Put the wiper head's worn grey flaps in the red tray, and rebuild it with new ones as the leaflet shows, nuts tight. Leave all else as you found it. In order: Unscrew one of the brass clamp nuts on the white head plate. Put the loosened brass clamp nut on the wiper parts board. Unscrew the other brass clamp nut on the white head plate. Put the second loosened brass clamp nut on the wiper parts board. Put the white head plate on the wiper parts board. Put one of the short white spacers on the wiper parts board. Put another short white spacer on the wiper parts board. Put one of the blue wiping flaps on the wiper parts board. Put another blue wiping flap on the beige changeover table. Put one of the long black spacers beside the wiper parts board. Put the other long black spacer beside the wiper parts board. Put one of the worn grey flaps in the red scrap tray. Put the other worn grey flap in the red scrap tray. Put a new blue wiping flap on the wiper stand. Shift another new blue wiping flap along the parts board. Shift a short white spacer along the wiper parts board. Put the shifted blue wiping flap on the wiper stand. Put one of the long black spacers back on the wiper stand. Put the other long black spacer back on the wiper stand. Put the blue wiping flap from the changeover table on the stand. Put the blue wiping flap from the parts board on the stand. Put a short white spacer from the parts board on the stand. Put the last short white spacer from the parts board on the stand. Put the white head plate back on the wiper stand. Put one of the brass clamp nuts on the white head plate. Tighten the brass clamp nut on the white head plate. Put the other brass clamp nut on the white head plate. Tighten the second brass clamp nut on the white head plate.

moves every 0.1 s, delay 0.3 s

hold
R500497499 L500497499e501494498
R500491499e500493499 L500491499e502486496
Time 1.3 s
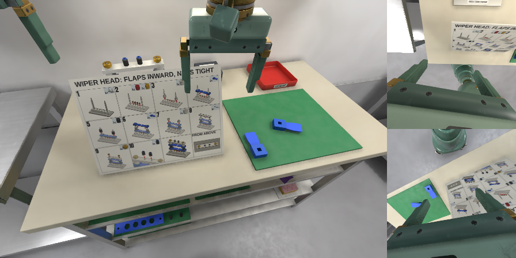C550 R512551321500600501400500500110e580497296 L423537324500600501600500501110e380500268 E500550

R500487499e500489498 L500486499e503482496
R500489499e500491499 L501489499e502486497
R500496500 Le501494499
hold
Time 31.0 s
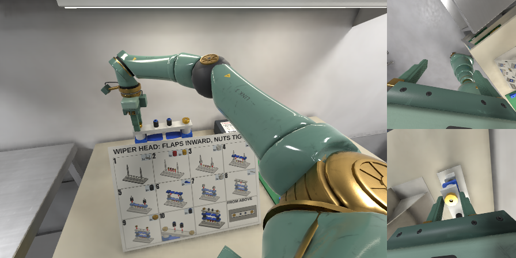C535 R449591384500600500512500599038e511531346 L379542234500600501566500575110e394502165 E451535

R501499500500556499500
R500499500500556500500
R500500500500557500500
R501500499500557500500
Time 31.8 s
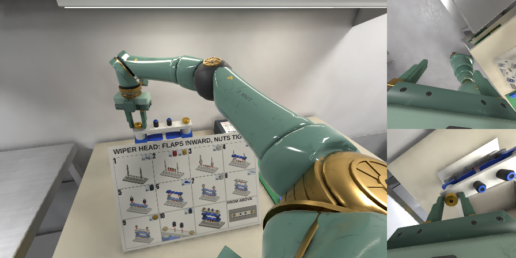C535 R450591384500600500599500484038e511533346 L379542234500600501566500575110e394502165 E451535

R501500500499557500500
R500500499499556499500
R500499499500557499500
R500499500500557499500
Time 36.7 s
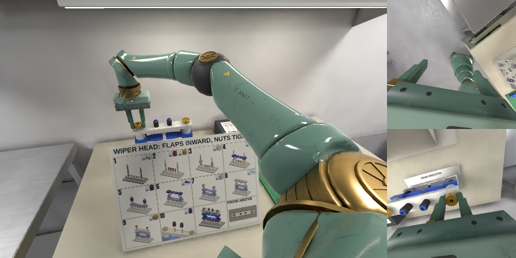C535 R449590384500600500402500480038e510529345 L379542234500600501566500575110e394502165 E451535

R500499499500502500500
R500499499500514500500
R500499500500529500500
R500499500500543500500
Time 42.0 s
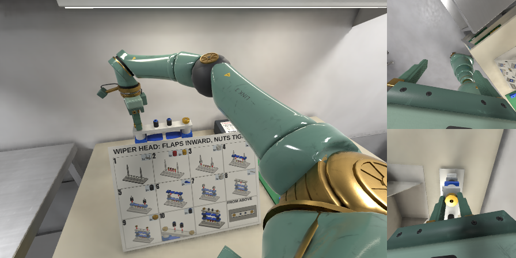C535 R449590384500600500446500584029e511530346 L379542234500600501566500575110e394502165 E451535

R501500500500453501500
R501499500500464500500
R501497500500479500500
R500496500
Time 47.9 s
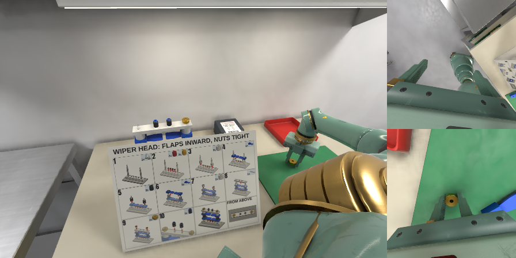C535 R606637379500600500574500433029e606561310 L378542234500600501566500575110e393502165 E451535

hold
R501500500500500500515
hold
R500500500
hold
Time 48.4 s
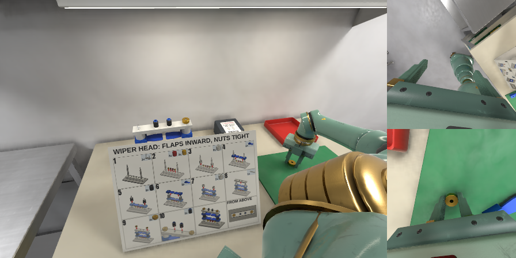C535 R606638379500600500574500433029e606561310 L378542234500600501566500575110e393503165 E451535

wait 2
R497489500
R492478500500499500500
R478471501500498500500
R464467503500498500500
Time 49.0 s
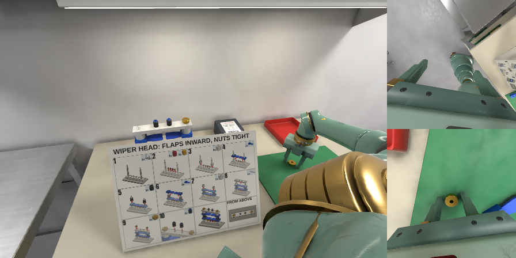C535 R606638379500600500574500433044e605561310 L378542234500600501566500575110e393503165 E451535

R454466506499497500500e497490509
R449467506499496500500
R446469507499496500500
R445471506499496500500
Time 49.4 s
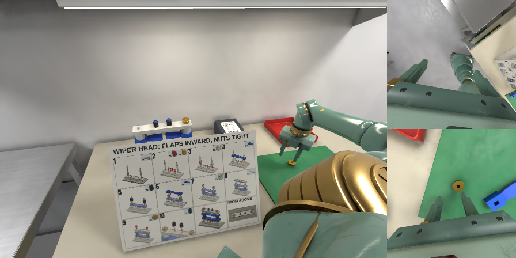C535 R597626380500600501575500434044e607556310 L378542234500600501566500575110e393503165 E451535

R444471506500496500500
R444472506500497500500e481491526
R443473506500497501500e478490528
R443474507500496501500e474487529
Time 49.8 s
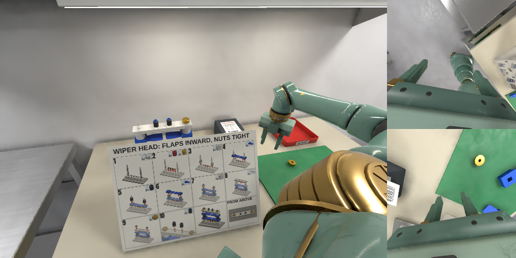C535 R571611383501600500579500439044e602549320 L379542234500600501566500575110e394502165 E451535

R443476506499496500500
R444476507499496500500
R443476506500496501500
R442477507500496501500
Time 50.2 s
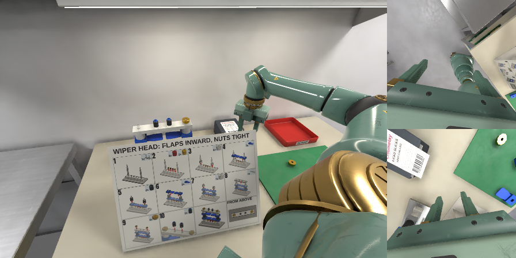C535 R549601386500600500582500443044e594546329 L379542234500600501566500575110e394502165 E451535

R442478506500496500500e456480522
R442479506500496500500e454479519
R444480507501496501500
R448484506501496501500
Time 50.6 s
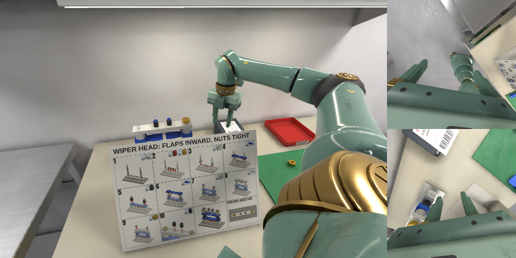C535 R521590390501600499586499448044e573536344 L379542234500600501566500575110e394502165 E451535

R460490505
R473496503500498501500
R488499502
R497500500
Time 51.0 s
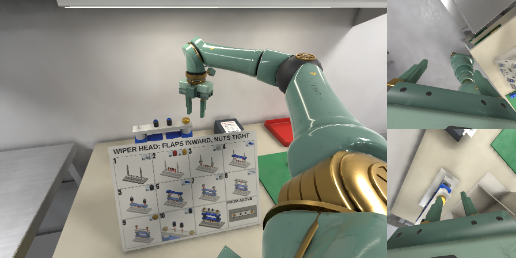C535 R500582393500600500588500453044e558530349 L379542234500600501566500575110e394502165 E451535

hold
hold
R501500500
hold
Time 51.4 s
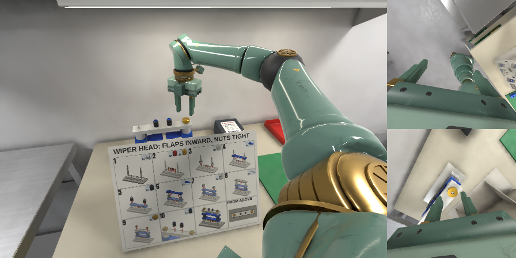C535 R493582393500600500589500454044e550529350 L379542234500600501566500575110e394502165 E451535

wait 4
R501499499
hold
hold
hold
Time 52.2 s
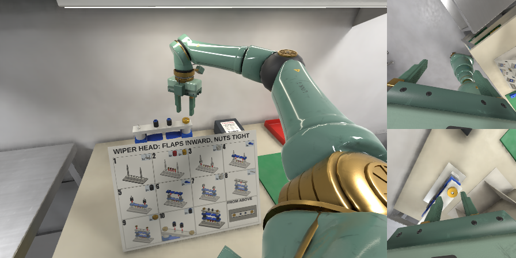C535 R493582393500600500589500454044e551529350 L379542234500600501566500575110e394502165 E451535

R501510499500510499500
R502520499500518499500
R501523499500513500500
R501520500500504501460
R501512500500501500460
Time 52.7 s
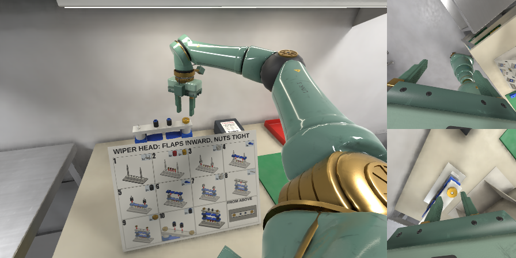C535 R493583393500600500586500449044e551530350 L379542234500600501566500575110e394502165 E451535

R500503500500500500468
hold
hold
hold
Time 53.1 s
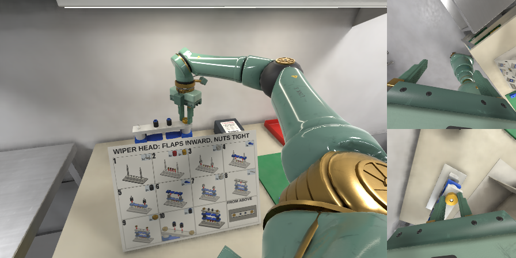C535 R493591393500600500579500439028e551534351 L379542234500600501566500575110e394502165 E451535

R500502500500486500500
R500502500500471500500
R500502500500458500500
R500502499500449500500
R501502499500445501500
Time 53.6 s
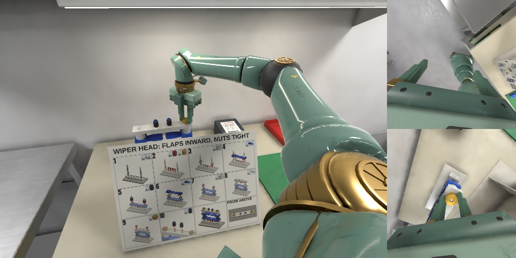C535 R493591393500600500587500451028e551533351 L379542234500600501566500575110e394502165 E451535

R501502499500445501500
R501502500500445500500
R501502500500445500500e499494499 Le500500499
R501502500500445500500
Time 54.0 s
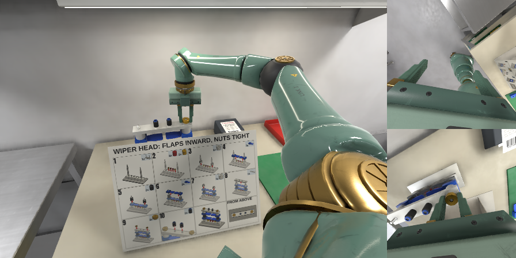C535 R493591393500600500599500513028e551533350 L379542234500600501566500575110e394502165 E451535

R501502500500444500500
R501502500500444500500
R501502500500445500500
R501502500500445500500
